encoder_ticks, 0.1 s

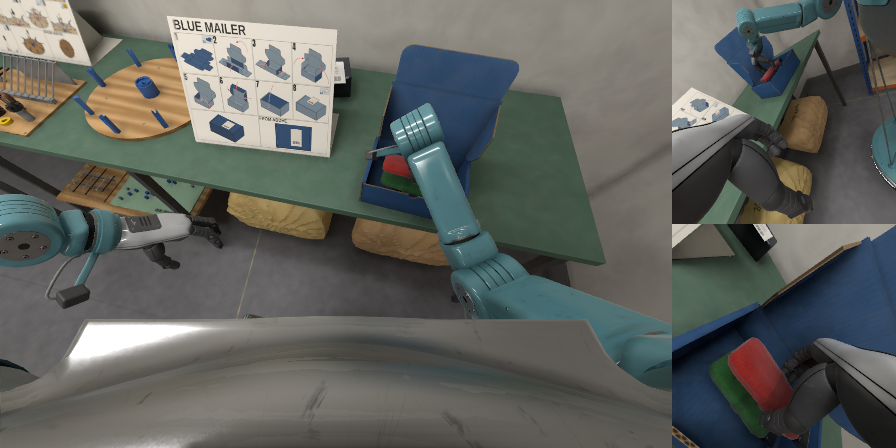R joints 31 4 -25 98 -21 -98 28, 527 -201 885, -9 -27 -96, 96 -29 -1, 50, tips 15 13 124, 21 78 125, 4 78 125. L joints 68 95 -95 137 76 -29 -12, 295 279 910, -3 -3 -100, -61 80 -1, 71, tips 15 -4 125, 22 -90 126, 4 -90 126. Torso joints 333. Base. Head 0 63. Camera 123 0 1368, 45 0 -89, 0 -100 0
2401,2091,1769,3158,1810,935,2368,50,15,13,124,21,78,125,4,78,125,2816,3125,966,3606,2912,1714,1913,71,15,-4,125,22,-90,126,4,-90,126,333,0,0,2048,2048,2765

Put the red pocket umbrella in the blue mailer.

2397,2128,1726,3116,1843,981,2433,35,16,37,119,21,62,122,4,68,123,2816,3125,966,3606,2912,1715,1912,71,15,-4,125,22,-89,126,4,-90,126,333,0,0,2048,2048,2764
